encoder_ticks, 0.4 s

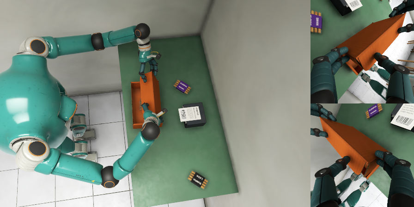R joints 67 35 -14 94 76 -97 108, 550 -79 1006, 15 60 -78, 56 -70 -44, 61, tips 0 -38 146, 12 38 147, -12 43 146. L joints 68 33 -7 85 75 -105 93, 562 110 1004, 6 -61 -79, -65 -62 43, 60, tips 0 37 145, 12 -41 147, -12 -39 147. Torso joints 452. Base. Camera 450 -438 2116, 10 33 -94, 99 -16 5
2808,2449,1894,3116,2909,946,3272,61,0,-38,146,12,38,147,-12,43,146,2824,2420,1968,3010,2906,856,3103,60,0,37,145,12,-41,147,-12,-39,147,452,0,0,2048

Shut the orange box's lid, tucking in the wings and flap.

2771,2449,1901,3169,2893,982,3256,46,0,-38,146,12,36,147,-12,29,146,2787,2435,1960,3065,2919,906,3090,45,0,39,146,12,-31,147,-12,-35,147,452,0,0,2048
